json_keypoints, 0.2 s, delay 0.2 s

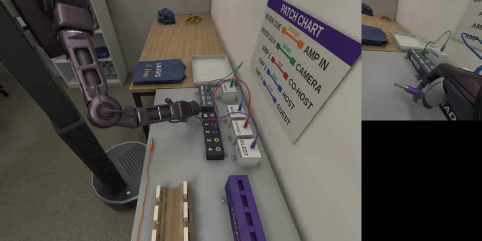R 351 -352 59, 11 40 -91, 99 2 13, 3, tips 13 27 104, 13 48 105, 6 37 59, -8 33 53, -17 33 48. Base. Camera -52 -793 630, 43 54 -72, 75 -66 -4
{"arm": {"points": [337.7, -400.1, 168.6, 339.2, -352.7, 57.8, 362.3, -352.2, 60.8], "thumb": [12.7, 26.6, 104.2], "index": [13.3, 48.2, 105.2], "middle": [5.5, 36.7, 58.7], "ring": [-8.3, 33.4, 52.9], "little": [-17.5, 33.0, 47.7]}, "base": [0.0, 0.0, 0.000]}

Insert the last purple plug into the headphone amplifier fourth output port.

{"arm": {"points": [312.7, -415.8, 206.1, 331.1, -396.2, 88.8, 350.1, -392.6, 94.0], "thumb": [14.7, 35.6, 101.2], "index": [14.3, 39.7, 102.2], "middle": [5.5, 36.8, 54.4], "ring": [-8.2, 33.3, 49.7], "little": [-17.8, 34.1, 44.6]}, "base": [0.1, 0.0, 0.000]}
